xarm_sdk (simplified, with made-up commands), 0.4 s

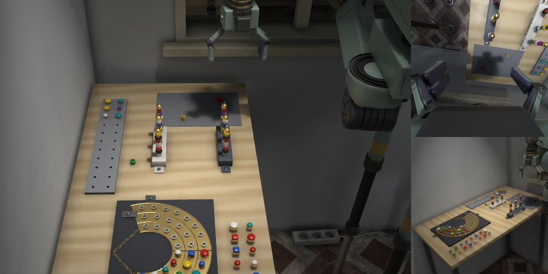R 520 -192 1014, 0 0 -100, 99 14 0, 120. Camera 652 953 1731, -4 -76 -65, -100 3 2
arm.set_servo_cartesian([520.3, -192.4, 1014.2, 179.9, -0.2, 97.9])
arm.set_gripper_position(849)

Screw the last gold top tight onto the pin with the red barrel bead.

finish()
